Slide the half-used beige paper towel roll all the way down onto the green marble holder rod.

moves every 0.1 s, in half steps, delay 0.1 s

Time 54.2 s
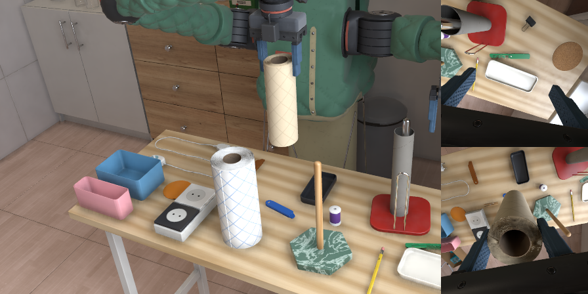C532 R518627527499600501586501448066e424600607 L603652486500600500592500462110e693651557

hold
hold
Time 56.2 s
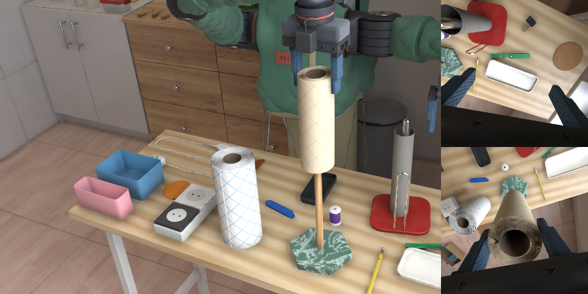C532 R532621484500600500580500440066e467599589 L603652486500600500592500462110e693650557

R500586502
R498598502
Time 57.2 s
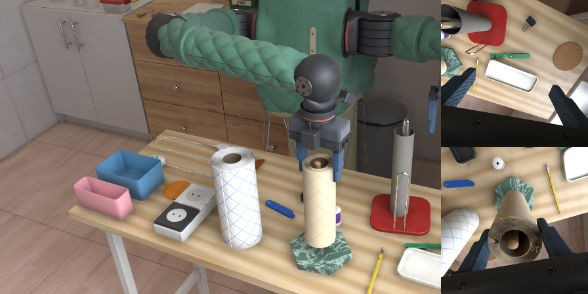C532 R532670484500600500580500440066e452619584 L603652486500600500592500462110e693650557

R498530504
R498518502
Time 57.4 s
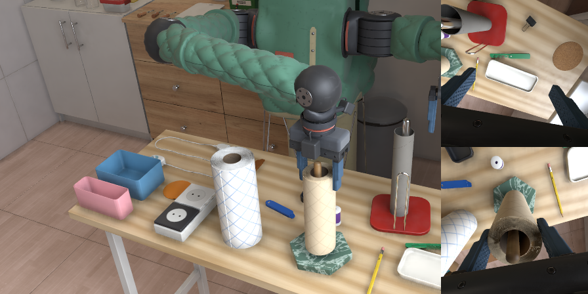C532 R532674484500600500580500440066e451621583 L603652486500600500592500462110e693650557

R498506502
hold
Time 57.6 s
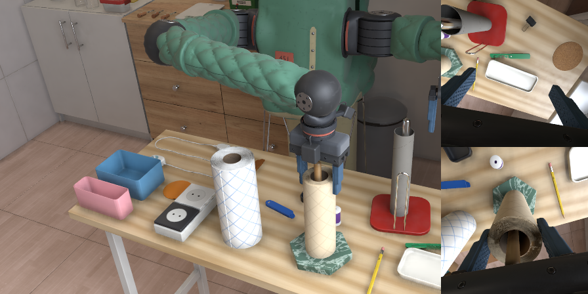C532 R532675484500600500580500440066e451622583 L603652486500600500592500462110e693650557

hold
R498496502
hold
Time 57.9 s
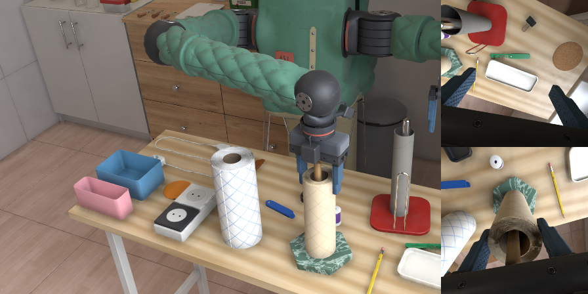C532 R531675484500600500580500440066e451622583 L603652486500600500592500462110e693650557

hold
hold
R498498504500500500536
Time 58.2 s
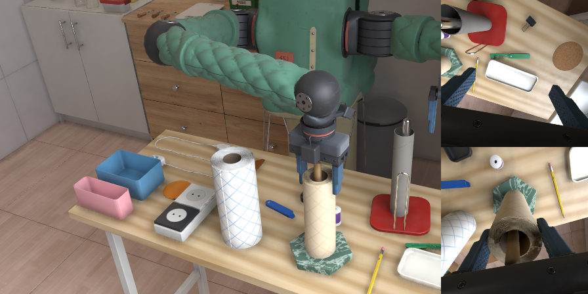C532 R531675484500600500580500440066e451622583 L603652486500600500592500462110e693650557

hold
hold
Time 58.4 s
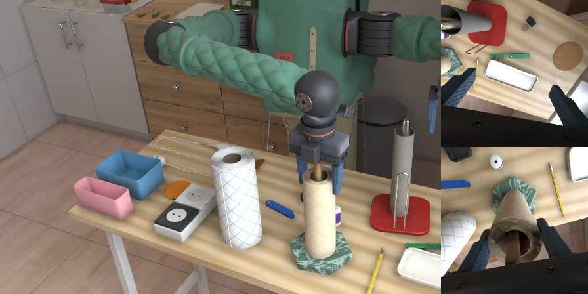C532 R531675484500600500580500440083e451622583 L603652486500600500592500462110e693650557

hold
hold
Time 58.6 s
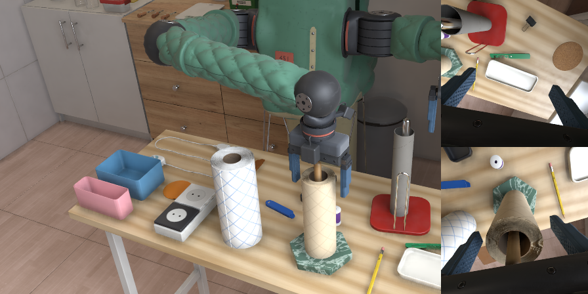C532 R531675484500600500580500440102e451622583 L603652486500600500592500462110e693650557

R500486504
R500472504
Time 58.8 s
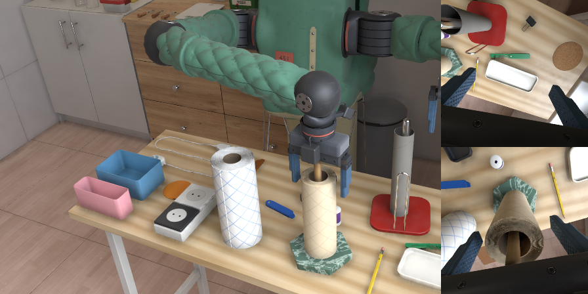C532 R531675484500600500580501440102e451622583 L603652486500600500592500462110e693650557

R500450504
R500428502
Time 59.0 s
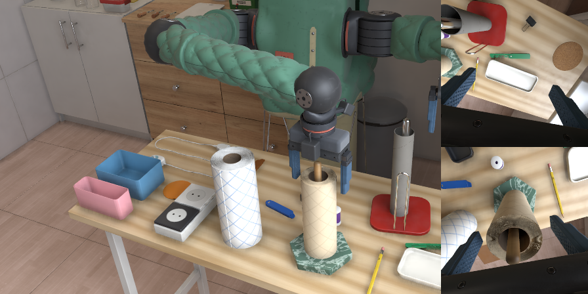C532 R532671484500600500580500440102e452620584 L603652486500600500592500462110e693650557

R498410502
R498404504
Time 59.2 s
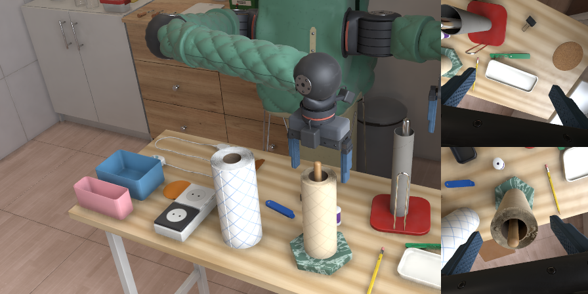C532 R532662484500600500580500440102e454616585 L603652486500600500592500462110e693650557

R497402504
R498410504
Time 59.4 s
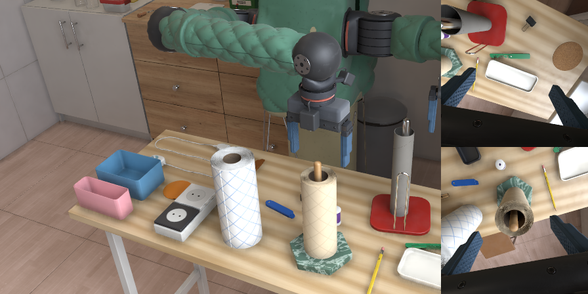C532 R532652484500600500580500440102e456612586 L603652486500600500592500462110e693650557

R498426502
R498450502e534488498
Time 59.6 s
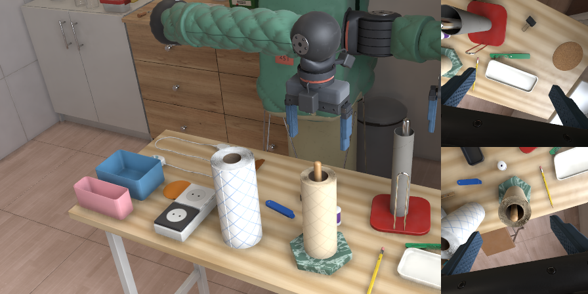C532 R532644484500600500580500440102e458609586 L603652486500600500592500462110e693650557

R498470502
hold
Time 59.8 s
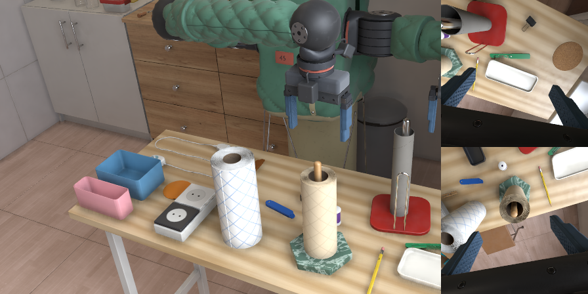C532 R532640484500600500580500440102e459607587 L603652486500600500592500462110e693650557

hold
hold
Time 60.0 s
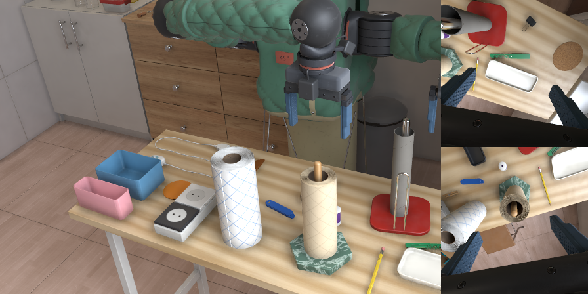C532 R532640484500600500580500440102e459607587 L603652486500600500592500462110e693650557

hold
hold
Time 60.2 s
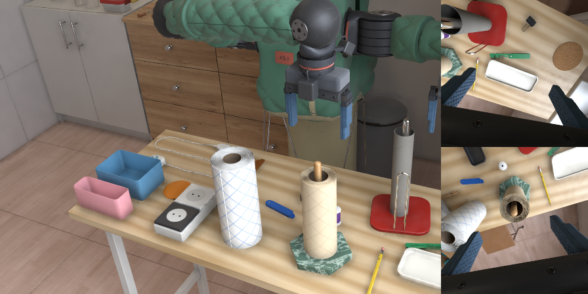C532 R531641484500600500580500440102e459607587 L603652486500600500592500462110e693650557

hold
hold
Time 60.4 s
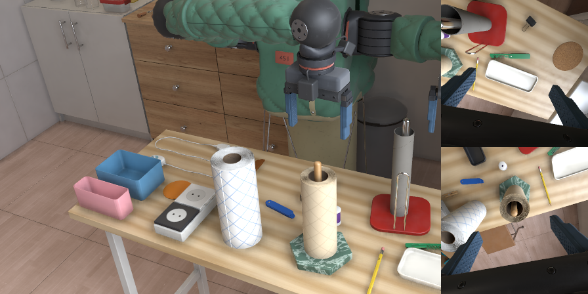C532 R532640484500600500580500440102e459607587 L603652486500600500592500462110e693650557

hold
hold
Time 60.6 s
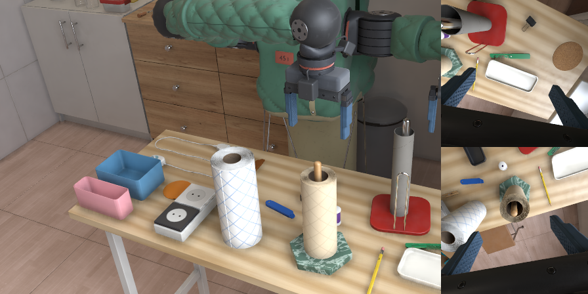C532 R532640484500600500580500440102e459607587 L603652486500600500592500462110e693650557

done
